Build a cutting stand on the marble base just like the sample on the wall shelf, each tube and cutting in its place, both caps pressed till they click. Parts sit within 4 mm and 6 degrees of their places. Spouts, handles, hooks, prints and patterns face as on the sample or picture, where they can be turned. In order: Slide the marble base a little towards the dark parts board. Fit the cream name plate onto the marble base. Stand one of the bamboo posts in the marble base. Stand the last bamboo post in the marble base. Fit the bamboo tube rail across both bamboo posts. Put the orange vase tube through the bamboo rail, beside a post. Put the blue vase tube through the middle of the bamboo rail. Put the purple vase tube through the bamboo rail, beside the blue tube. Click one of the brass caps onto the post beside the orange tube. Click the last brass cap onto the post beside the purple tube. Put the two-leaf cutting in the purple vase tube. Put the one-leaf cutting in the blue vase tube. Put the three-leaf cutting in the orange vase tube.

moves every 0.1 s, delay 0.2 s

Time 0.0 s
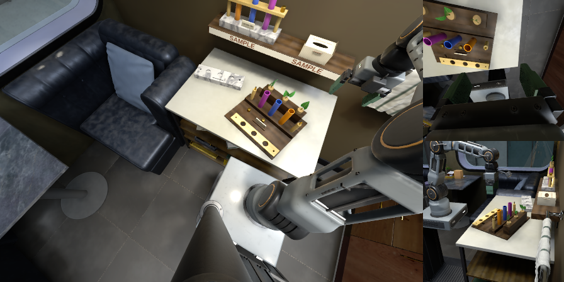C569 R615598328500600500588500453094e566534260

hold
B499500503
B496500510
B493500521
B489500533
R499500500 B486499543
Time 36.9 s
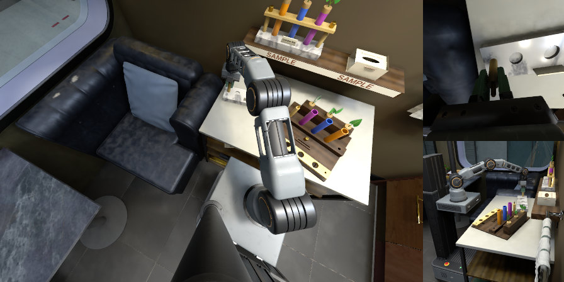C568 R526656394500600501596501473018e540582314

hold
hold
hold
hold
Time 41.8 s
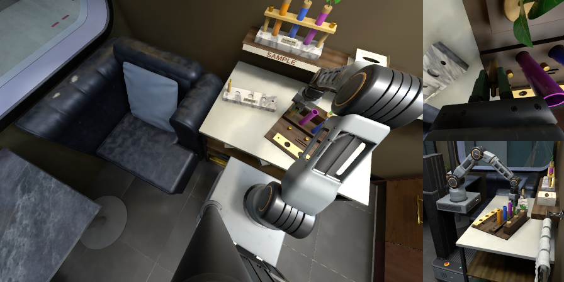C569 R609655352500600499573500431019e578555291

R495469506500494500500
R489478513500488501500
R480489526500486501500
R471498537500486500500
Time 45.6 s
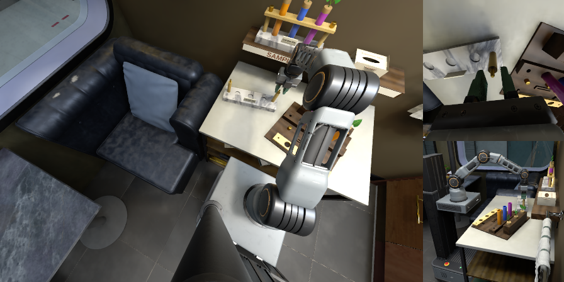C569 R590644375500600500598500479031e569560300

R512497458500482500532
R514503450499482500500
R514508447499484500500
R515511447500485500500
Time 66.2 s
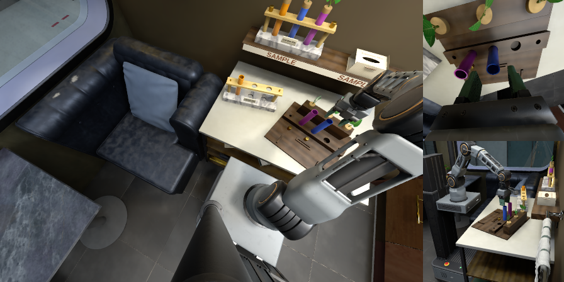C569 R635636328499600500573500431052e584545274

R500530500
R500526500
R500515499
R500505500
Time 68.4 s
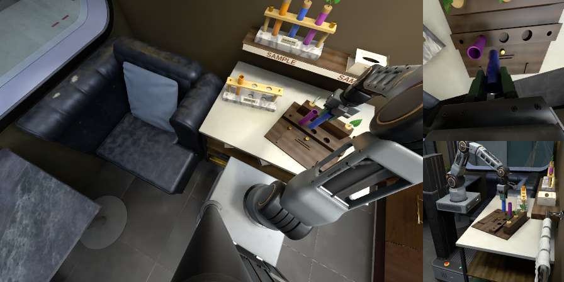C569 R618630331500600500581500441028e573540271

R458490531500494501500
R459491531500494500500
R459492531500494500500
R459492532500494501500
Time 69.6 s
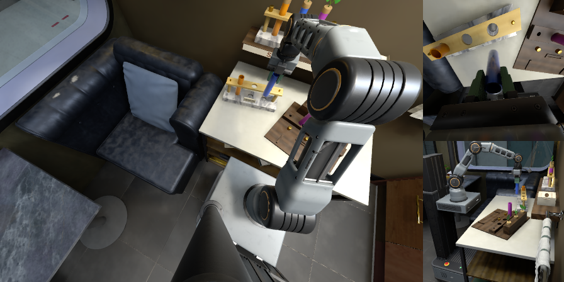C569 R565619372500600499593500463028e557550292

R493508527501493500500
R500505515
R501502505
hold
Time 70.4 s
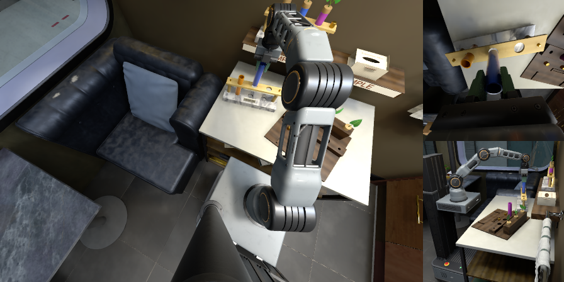C569 R558622386500600500596500473028e555559302

R500506500
R500510499
R500511499
R500508500
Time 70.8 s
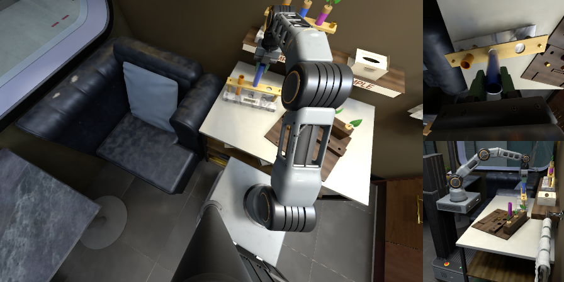C569 R558624386500600500596500473028e555560302

R500504500
hold
hold
hold
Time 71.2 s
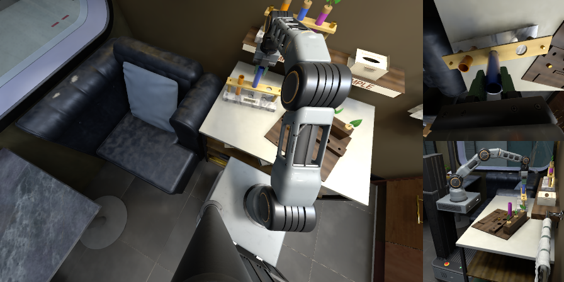C569 R558626386500600500596500473028e555560302

R500514500
R500529500
R500538500499500500500
R500537500
R500529499
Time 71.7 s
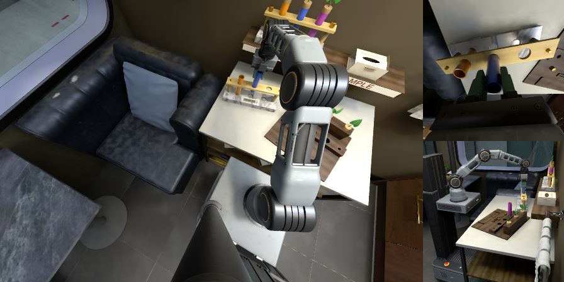C569 R558636386500600499596500473028e555563304

R500520499
R500509500
hold
hold
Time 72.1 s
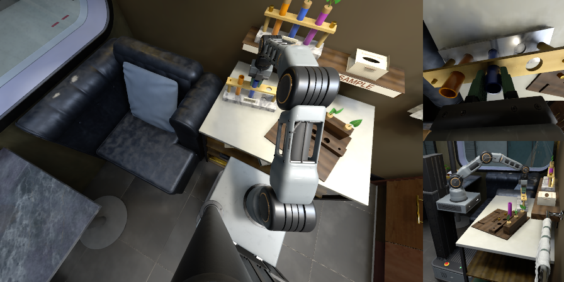C569 R558645386500600499596500473028e555566307

R501501500500500500511
hold
hold
R500501500
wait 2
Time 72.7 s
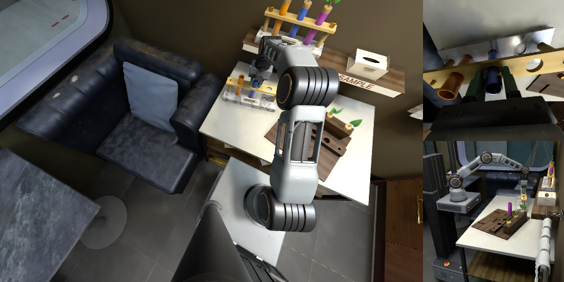C569 R558646386500600499596500473039e555566307

hold
hold
hold
hold
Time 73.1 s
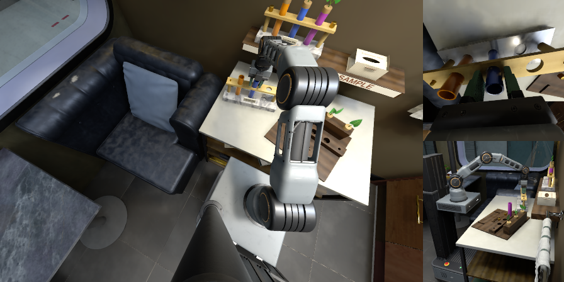C569 R558646386500600499596500473039e555566307

R500486500500500500513
R502472499500501500500
R512465491500506500500
R524468483500511500500
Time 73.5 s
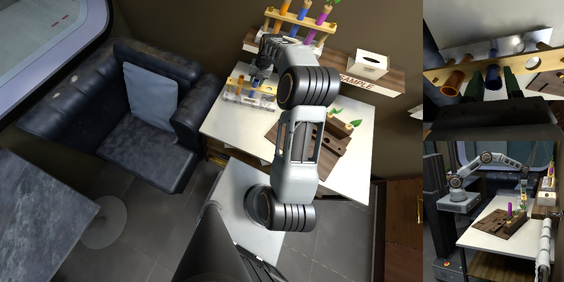C569 R558640385500600499596500472039e555564305

R534477476500511500500
R539487472500509500500
R541494470500507500500
R542497470500506500500
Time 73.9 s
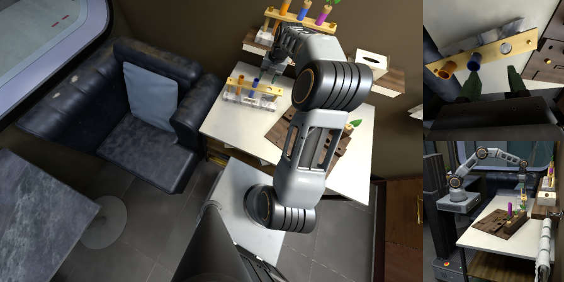C569 R571630376500600500591500458052e560554296

R542500471500506500500
R542501470499506500500
R541501470499506500500
R541501471500506500500
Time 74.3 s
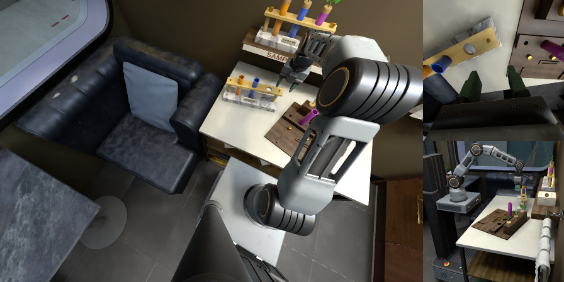C569 R589629363499600500587500450052e567548288

R542502470500506500500
R542503470500506500500
R540506471500507499500
R539508473499508499500
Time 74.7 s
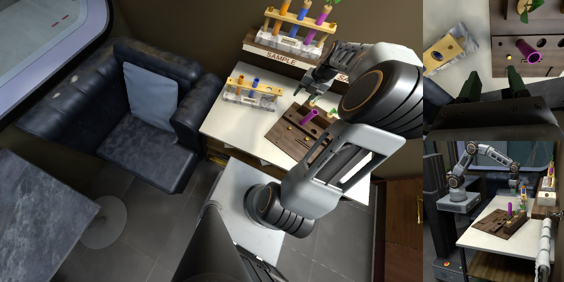C569 R607630351499600500582501442052e573545282

R531512478499509500500
R521514485500509500500
R510509492
hold
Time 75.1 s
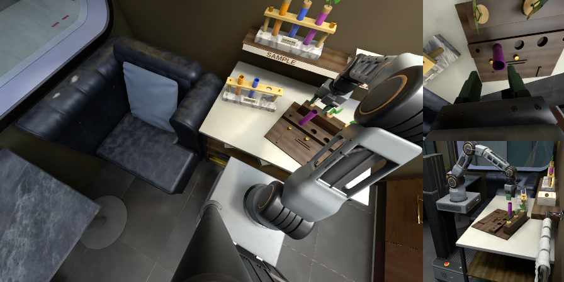C569 R620635341499600500574501432052e578546279

hold
hold
hold
R500513501
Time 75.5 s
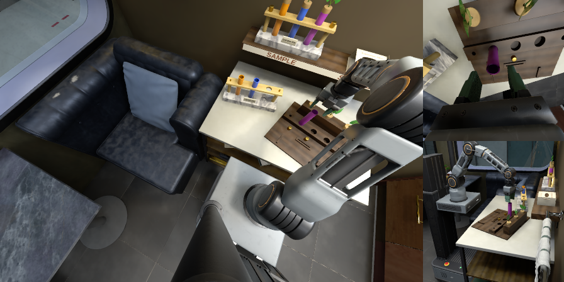C569 R621636340499600500573500432052e579546279

R500526501
R500531500
R500526499
R500515499
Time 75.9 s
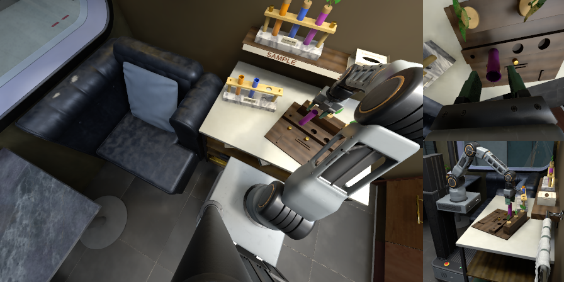C569 R621644341499600500573500432052e581549282

R500505500
hold
R500500500500501500473
hold
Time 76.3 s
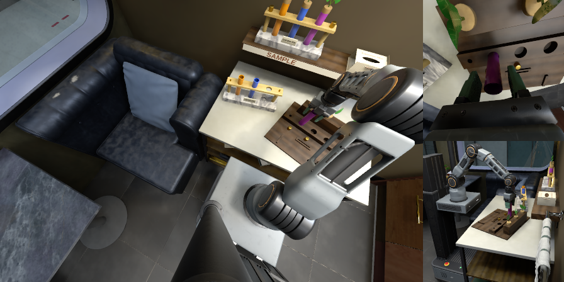C569 R621648341500600500573500432052e582550283

R500500500500500500500
hold
hold
hold
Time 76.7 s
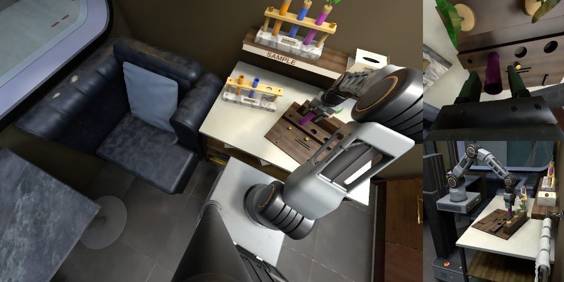C569 R621648341499600500573500431046e582550283

hold
hold
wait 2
R500486500
R499471501500499500500
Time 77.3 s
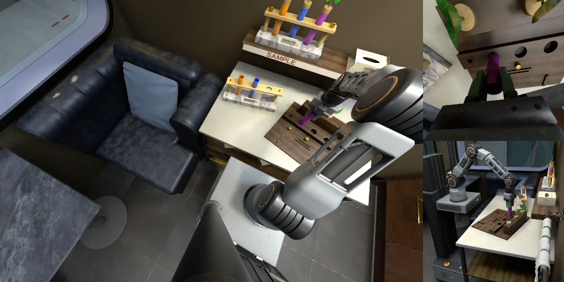C569 R621648341499600500573500431028e582550283

R495460504500495500500
R489459509500491500500
R480464519500489500500
R471472526500489500500
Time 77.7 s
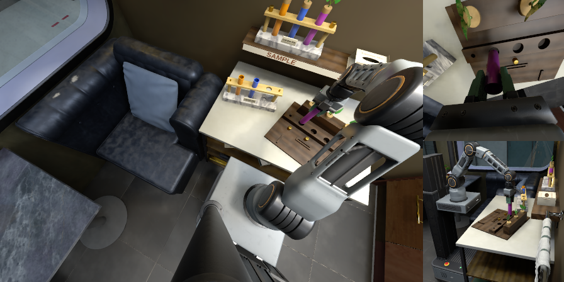C569 R620636342500600500576500435028e577545279

R466480531499491500500
R465484532500492500500
R464488532500493501500
R463490533500493501500
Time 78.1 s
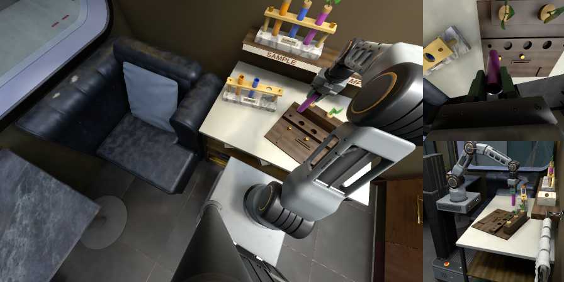C569 R607624353500600499585500447028e572545283

R463492534500494500500
R464493533501494500500
R463495533501492500500
R464498532500491500500
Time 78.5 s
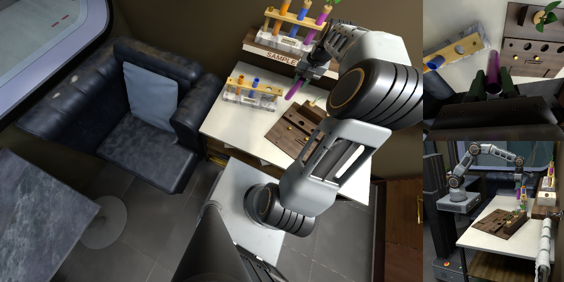C569 R592620367500600499590500456028e567549290

R471504526500490500500
R481509517500489501500
R491507508501493501500
R497502503
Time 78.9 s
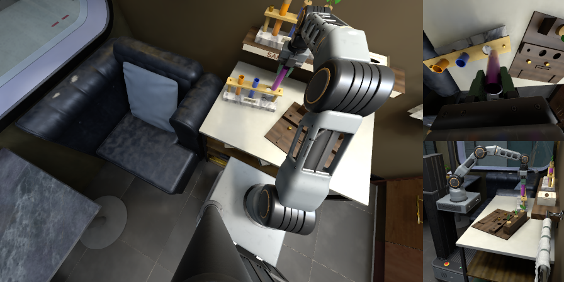C569 R578621379500600499595500469028e563556298

R500500500500499500500
hold
hold
R500503499
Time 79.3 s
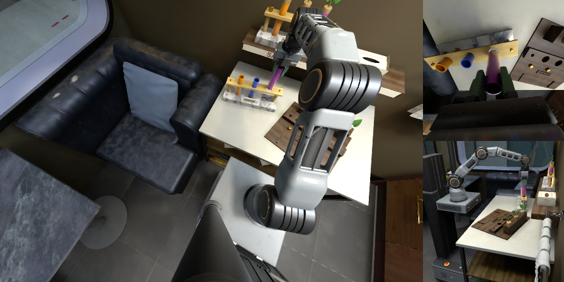C569 R576622381499600499596500473028e562557299

R500507499
R500510500
R500510500
R500506500
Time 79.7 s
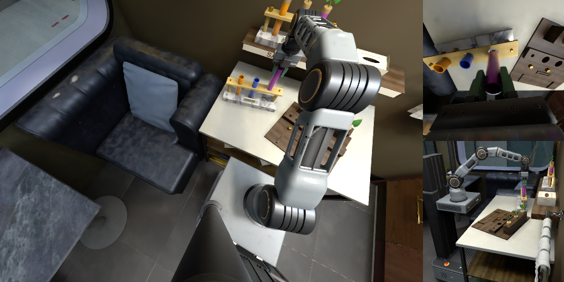C569 R576624380500600499596500473028e563557299

R500502500
hold
hold
R500514500
R500529500
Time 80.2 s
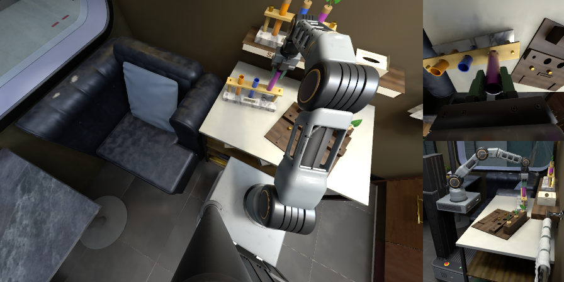C569 R576626381500600499596500473028e563557299

R500538500
R500536500
R500529500
R500520500
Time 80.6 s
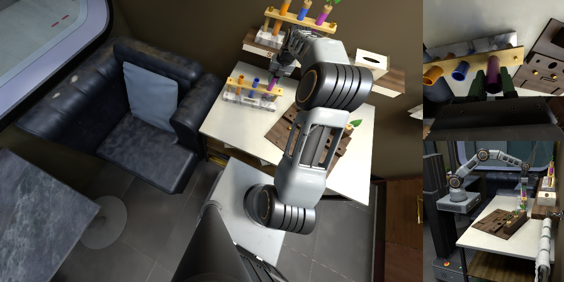C569 R576639380500600499596500473028e563561302

R500510499
hold
hold
hold
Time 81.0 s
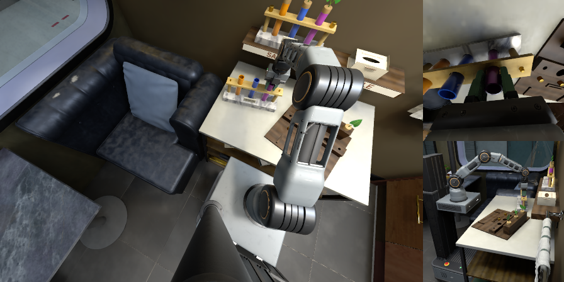C569 R576646380500600500596500473028e563563304

R500501500500501500511
hold
R500501500500500500500
hold
hold
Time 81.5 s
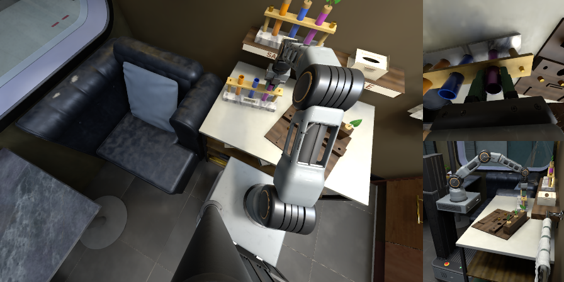C569 R576646380500600500596500472033e563563304

hold
hold
hold
hold
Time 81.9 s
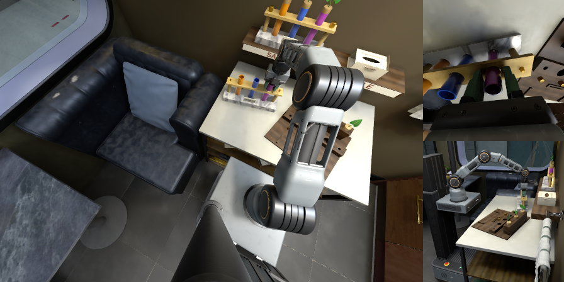C569 R576646380500600500596500473039e563563303

hold
hold
hold
hold
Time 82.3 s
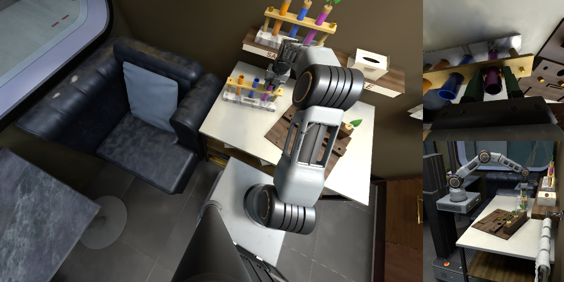C569 R576646380500600500596500473039e563563304

hold
R501485500
R503471498501502500500
R512470486502507499500
R522479472503511499500
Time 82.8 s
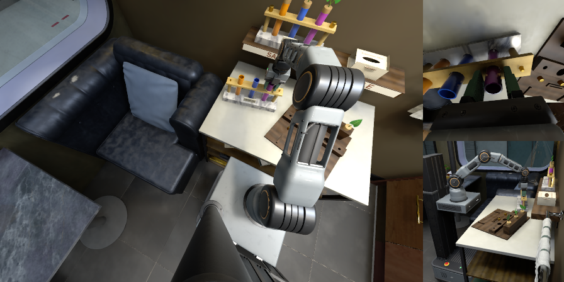C569 R577642380500600500596500472039e563560301

R529493463503511499500
R531504460502509499500
R532513460501507499500
R532516460501506499500
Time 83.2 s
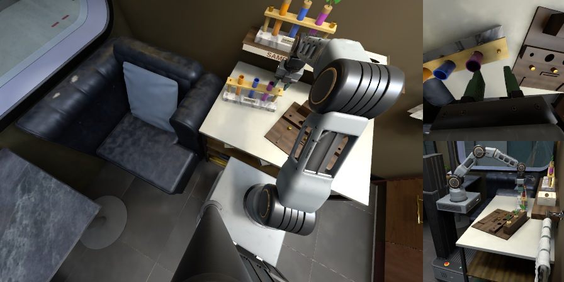C568 R586635368501600504591501459039e566549290

R531516460501506499500
R531517461502507499500
R531518461502507499500
R531518461501506499500
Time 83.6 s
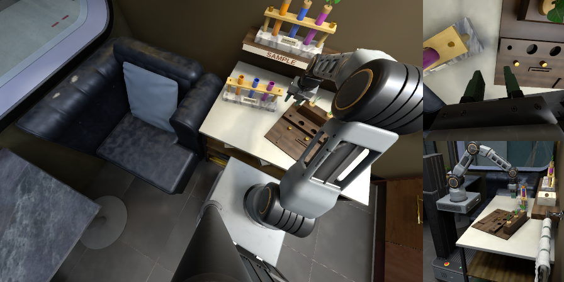C569 R600642351503600506587500450039e571545282

R531518460501506499500
R531519461501506499500
R530521462501506498500
R528523465501507498500
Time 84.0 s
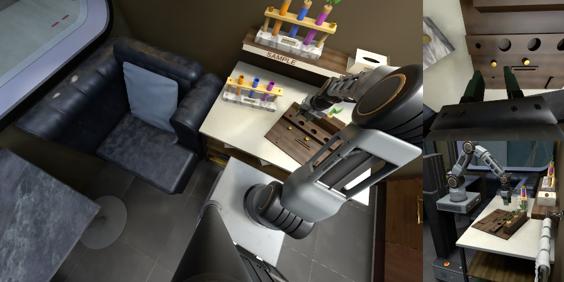C569 R613650334505600508582501442039e577544276

R523523472501508498500
R515521482501508498500
R507513491501505499500
R502504497
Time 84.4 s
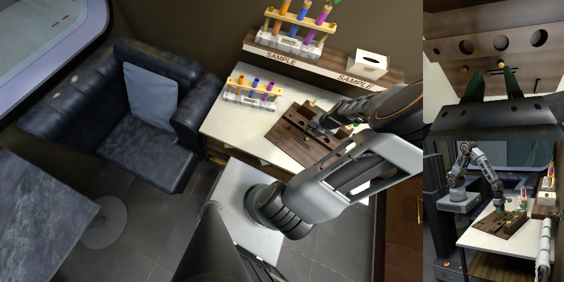C569 R624659321508599510575500434039e584546275

hold
hold
R500511501
R500521501
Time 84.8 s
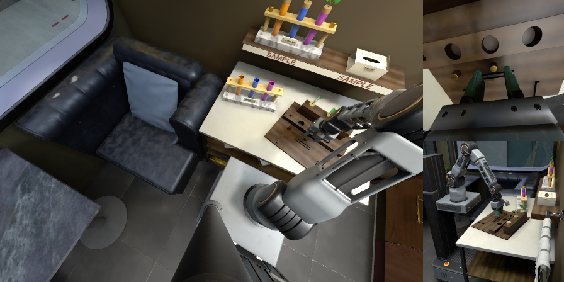C569 R625662319509599510573501432039e584546275

R500524501
R500520500
R500511500
R500504500
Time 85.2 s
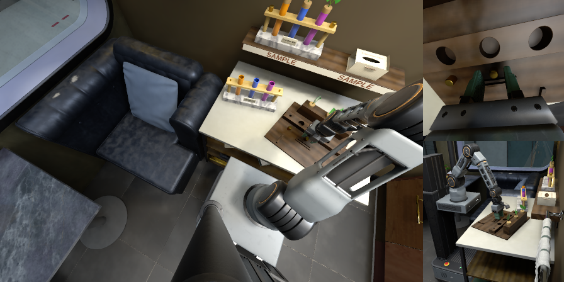C569 R625670319509599510573500432039e588551279

hold
R500500500500500500476
hold
hold
hold
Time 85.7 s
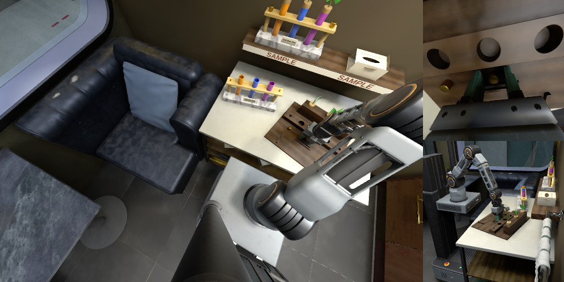C569 R625672319509599510573500432039e589551280

hold
hold
hold
hold
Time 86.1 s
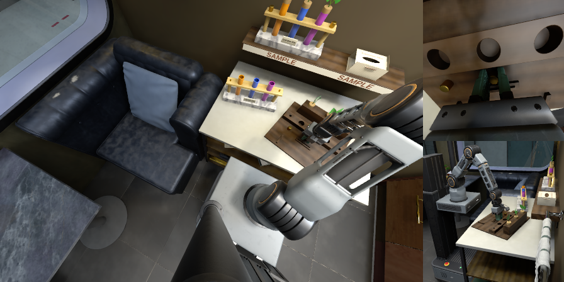C569 R625672319509599510573500432019e589551280

R493488503500498500495
R485477508500496500500
R472474515500495500500
R462480521500495500500
R457483524500495500500
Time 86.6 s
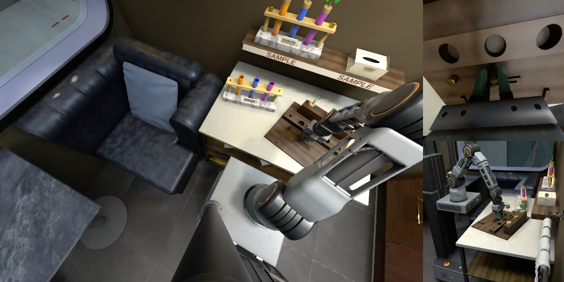C568 R621665322509599511575500434019e582547278

R454485524500496500500
R454487524500496501500
R454488525500496501500
R454488526500496501500
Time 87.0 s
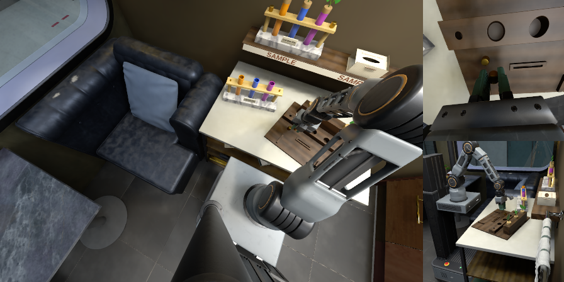C569 R602658332509599511580500439018e571543279

R454488526500495500500
R455489525500495500500
R454489525500495501500
R455489524500495501500
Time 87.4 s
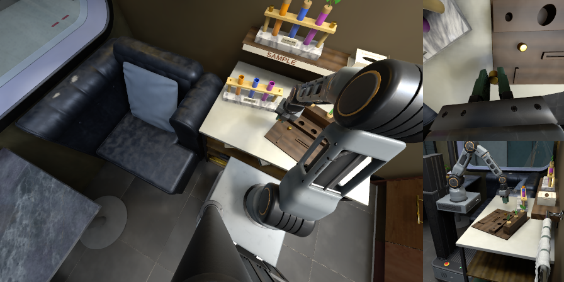C569 R583653342508599511584499445018e562542281

R455489524500495500500
R455489525500495500500
R454488525501495501500
R454488525501495501500
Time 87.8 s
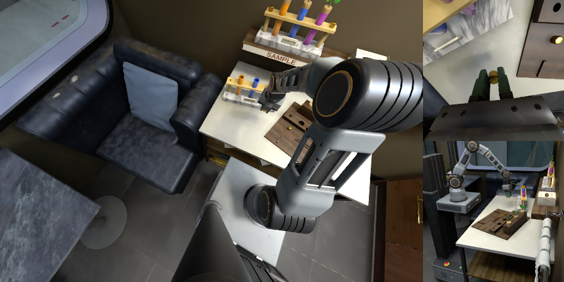C569 R563648353507599511587499451018e554543284

R455489525500495500500
R456490527500495500500
R458490530500496501500
R461492534500495501500
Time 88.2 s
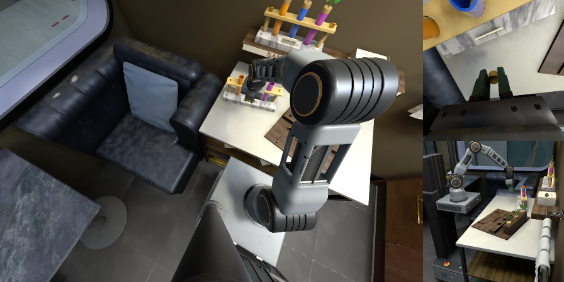C569 R543643364506599512591499458018e547547289

R465494539500494500500
R476499545501493500500
R488503547501493501500
R499506541500494501500
